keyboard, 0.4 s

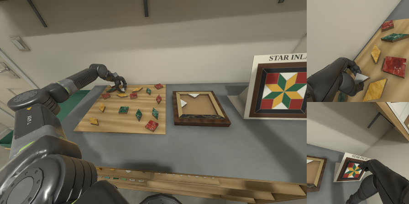R 409 61 278, 0 100 0, 58 0 81, 96, tips 15 -12 123, 21 106 124, 4 106 125, -13 107 122, -28 104 102. L -266 415 631, 0 100 0, -43 0 -90, 24, tips 15 -28 124, 23 -66 125, 6 -67 125, -9 -40 60, -21 -39 54. Base. Head 36 35. Camera 1290, -5 66 75, 100 8 0

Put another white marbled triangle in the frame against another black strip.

L> r11 w1 x15 thumb 0 -1 1 ring -1 0 -3 little 0 -1 -3
